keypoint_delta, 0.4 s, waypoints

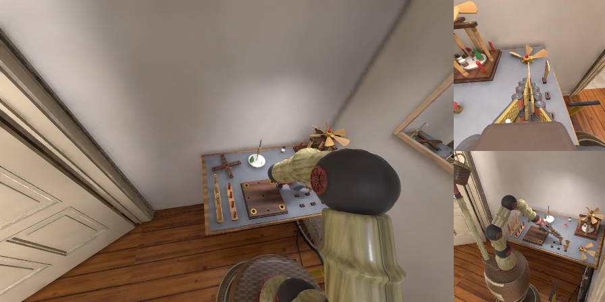R 443 706 421, 80 58 12, 13 3 -99, 2. Base. Camera 825, 0 72 69, 100 0 0

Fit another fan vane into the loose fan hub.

R533384500461547458447551468 B500500500
